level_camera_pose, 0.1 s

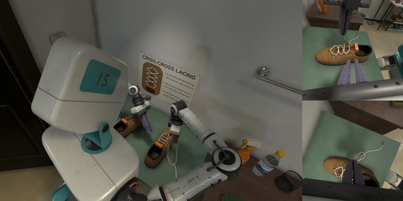R 211 784 513, 12 99 -4, -33 1 -94, 3. L 63 788 574, 41 73 -54, -52 -29 -80, 15. Base. Camera 924, 6 68 73, 100 -9 0
R553696378512599496467501406003 L516697394541573446448471420015 B500500500

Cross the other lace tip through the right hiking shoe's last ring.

R543697381518598495474500403000
